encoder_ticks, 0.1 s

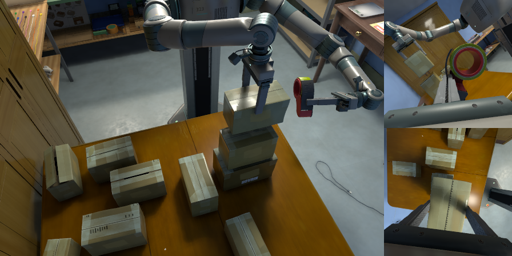R joints 108 10 -87 65 -76 103 -34, 688 -24 415, -1 1 -100, -100 -2 1, 104. L joints 54 45 -50 59 -28 98 -125, 621 275 251, -23 -97 0, -83 20 -52, 3. Torso joints 708. Base. Camera 1307 -359 1085, -63 12 -77, 24 97 -4
3271,2163,1063,2785,1178,3217,1657,104,2658,2563,1477,2714,1729,3167,625,3,708,0,0,2048

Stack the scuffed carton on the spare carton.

3260,2157,1051,2713,1151,3214,1568,101,2658,2564,1477,2715,1730,3167,627,0,708,0,0,2048
